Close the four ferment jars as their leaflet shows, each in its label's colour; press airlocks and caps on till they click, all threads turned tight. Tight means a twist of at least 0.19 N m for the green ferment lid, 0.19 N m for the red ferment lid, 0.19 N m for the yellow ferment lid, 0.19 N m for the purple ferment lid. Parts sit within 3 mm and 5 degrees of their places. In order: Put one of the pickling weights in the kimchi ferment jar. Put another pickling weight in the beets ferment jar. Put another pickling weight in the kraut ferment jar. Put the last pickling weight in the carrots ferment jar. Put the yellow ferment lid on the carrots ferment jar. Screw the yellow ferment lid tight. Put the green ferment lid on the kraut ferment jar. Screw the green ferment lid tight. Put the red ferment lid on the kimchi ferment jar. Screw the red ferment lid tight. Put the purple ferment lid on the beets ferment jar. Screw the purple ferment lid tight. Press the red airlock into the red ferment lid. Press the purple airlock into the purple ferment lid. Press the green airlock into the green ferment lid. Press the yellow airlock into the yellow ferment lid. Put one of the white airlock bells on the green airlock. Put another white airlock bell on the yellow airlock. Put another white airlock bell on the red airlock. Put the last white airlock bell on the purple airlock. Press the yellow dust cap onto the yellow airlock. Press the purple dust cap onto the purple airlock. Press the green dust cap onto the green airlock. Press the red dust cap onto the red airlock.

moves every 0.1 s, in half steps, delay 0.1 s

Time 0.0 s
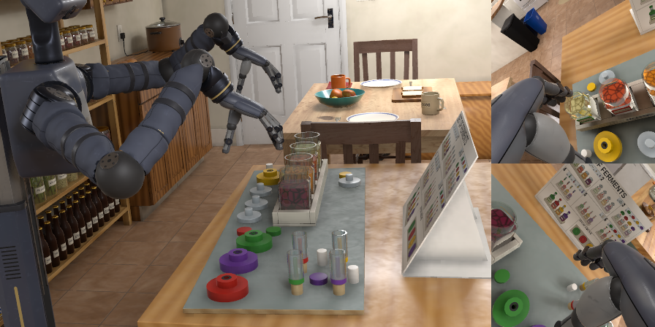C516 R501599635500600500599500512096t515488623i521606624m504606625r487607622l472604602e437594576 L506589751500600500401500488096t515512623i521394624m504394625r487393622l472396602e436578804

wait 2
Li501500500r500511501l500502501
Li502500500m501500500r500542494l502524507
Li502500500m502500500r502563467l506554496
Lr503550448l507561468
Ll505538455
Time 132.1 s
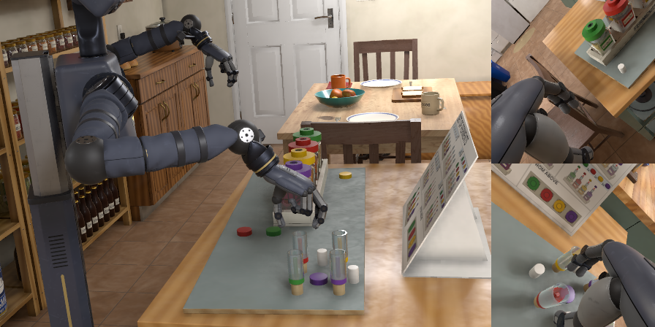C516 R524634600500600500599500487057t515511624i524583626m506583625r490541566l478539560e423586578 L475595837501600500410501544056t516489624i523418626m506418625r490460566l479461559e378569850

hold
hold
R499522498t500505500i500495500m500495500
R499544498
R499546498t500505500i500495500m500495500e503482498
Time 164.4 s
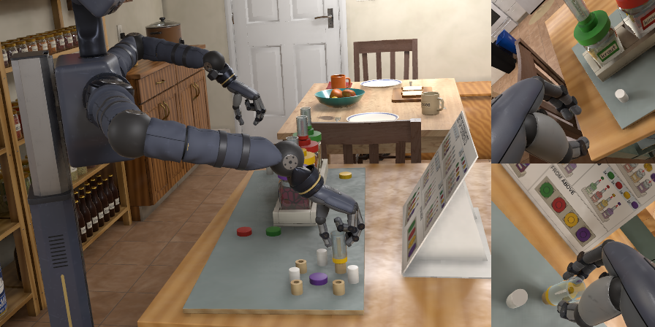C516 R544644597500600500599500513026t515524625i524565626m506565626r490540566l478539560e445575581 L499627802499600500401499515034t515478624i524429625m507428625r490460566l479461560e410560848

Rt502520494i498487496m500492496r500501498l500501498 L555582421500476497500i500499500
Rt502528492i498485496m500490496r500500497l501500497 L545580434499482498500
R500496500r500500497l501501497 L533574451499488498500
R498484501m499490496r500500497l501501497 L520556474
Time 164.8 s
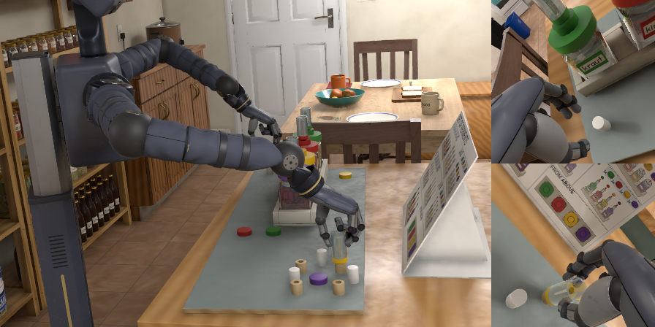C516 R545644597500600500599500513023t514526624i525564626m507564626r490540563l479539557e445575581 L509644787499600500400499502036t515479624i524428625m506428625r490460566l479461560e430566840

R498464501t503525492i497486495m499489495r500500497 L508536491502496499500e524516486
R501432507r500500497l500500498e489494496 L502516499
R504408518r500500497l500500498
R512400547t504527491i497485495m500489495l500500498
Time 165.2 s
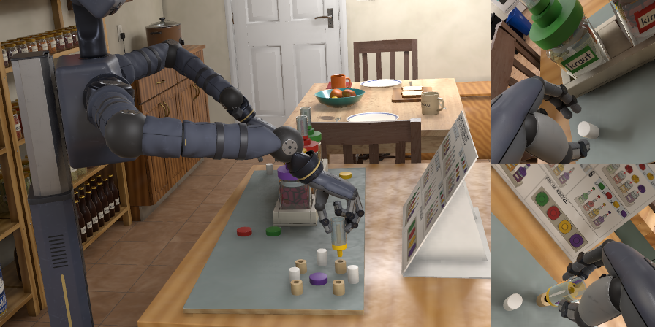C516 R545631599500600500599500513023t514526624i524563626m506564625r490540560l479540554e443573580 L510649786500600500400500500036t515479624i524428625m506428625r490460566l479461560e434567839

R518410578r500501497l500501498
R528426603t504528490i497484494m500488494l500501498e546494517
R530446614t504531489i497482494m499486494e560488524 Le499498498
R527462621t505533488i497482493r499501499l500501499e565490530
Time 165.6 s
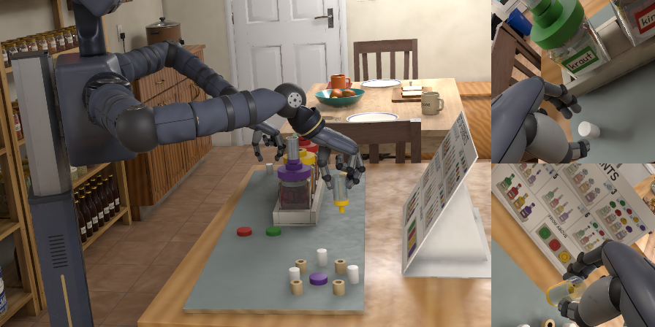C516 R550615619500600500599500513023t514526624i524564626m506564625r490541557l478541552e452572584 L510649786500600500400500500036t515479624i524428625m506428625r490460566l479461560e434567839

R524468624t505534487i497481493m499485493e569492535
R514474627r500501499e565488537
R505474629r500502499
R494474627
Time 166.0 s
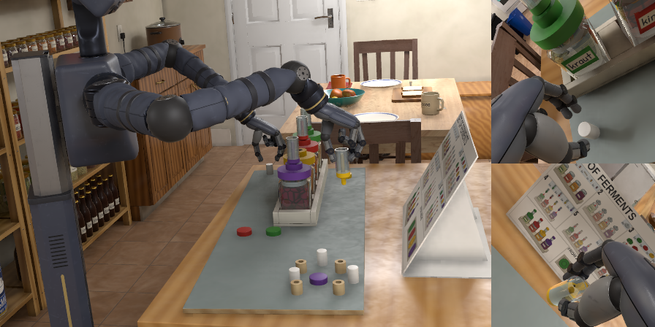C516 R553609646500600500599500513023t515526624i524564626m505564625r490542556l478542551e466570592 L510649786500600500400500500036t515479624i524428625m506428625r490460566l479461560e434567839

R484474628
R474474625
R466476624e554476555
R459476622
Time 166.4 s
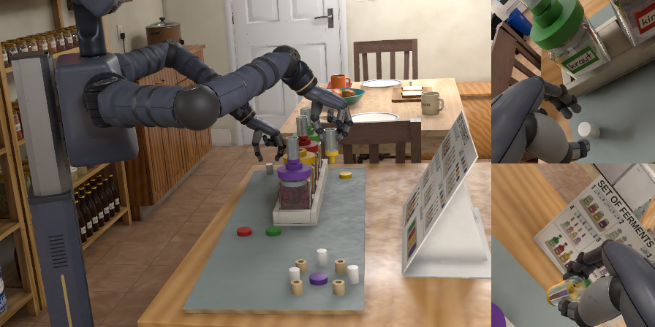C516 R547604674500600500599500513023t515526624i524564626m505564625r490543556l478542551e478566603 L510649786500600500400500500036t515479624i524428625m506428625r490460566l479461560e434568839

R452476620
R449480619
R450488617
R455502604e542482576
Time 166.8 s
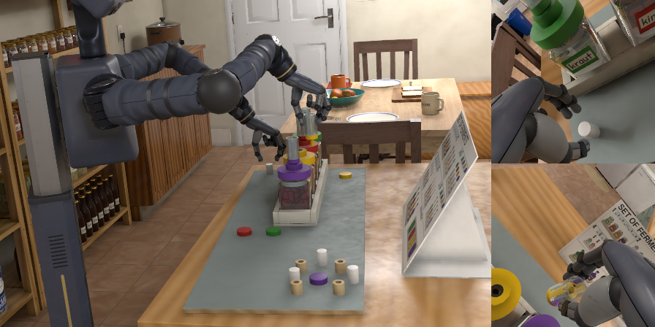C516 R536599699500600500599500513023t515526624i524564626m505564625r490543556l478542551e489562618 L510649786500600500400500500036t515479624i524428625m506428625r490460566l479461560e434568839

R465516584
R477524551
R489528522
R498516504
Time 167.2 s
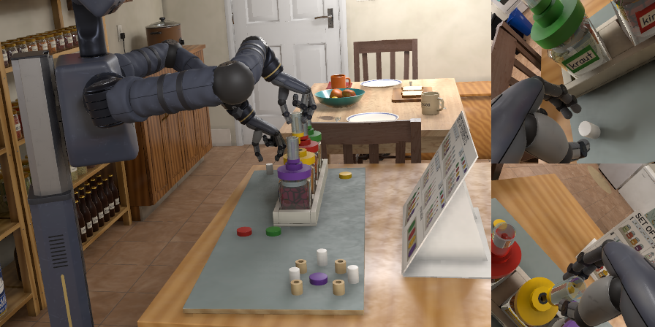C516 R531604712500600500599500513023t515526624i524564626m505564625r490543556l478542551e494562628 L510649786500600500400500500036t515479624i524428625m506428625r490460566l479461560e434567839

hold
hold
hold
hold
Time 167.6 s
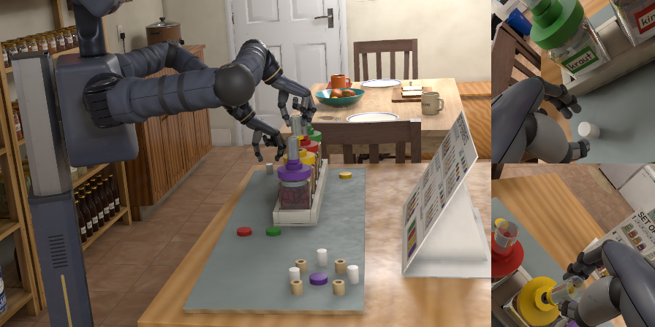C516 R531604712500600500599500513023t515526624i524564626m505564625r490543556l478542551e494562628 L510649786500600500400500500036t515479624i524428625m506428625r490460566l479461560e434567839

hold
R500500497
R499500498
hold
hold
